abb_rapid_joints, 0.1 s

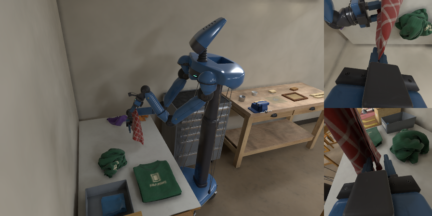R joints 9 24 61 73 -96 -97, 571 -80 157, 2 96 -28, 100 -3 0, 34. L joints -32 35 109 -6 -112 -167, 572 -73 366, 48 -19 -86, 29 96 -6, 6. Torso joints 759. Base. Camera 733 1431 1206, -24 -85 -48, -97 25 3
T_ROB_R: MoveAbsJ [9.2,23.6,61.1,73.3,-95.9,-97.0], vmax, fine, tool0;
T_ROB_R: g_MoveTo 34.2;
T_ROB_L: MoveAbsJ [-32.5,34.6,108.7,-5.8,-112.5,-167.2], vmax, fine, tool0;
T_ROB_L: g_MoveTo 6.3;
Set_torso [758.6];
Set_base [0.0,0.0,0.0];

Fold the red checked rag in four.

T_ROB_R: MoveAbsJ [9.5,23.4,61.3,73.5,-96.2,-97.4], vmax, fine, tool0;
T_ROB_R: g_MoveTo 0.2;
T_ROB_L: g_MoveTo 0.2;
Set_base [-0.1,0.0,0.0];
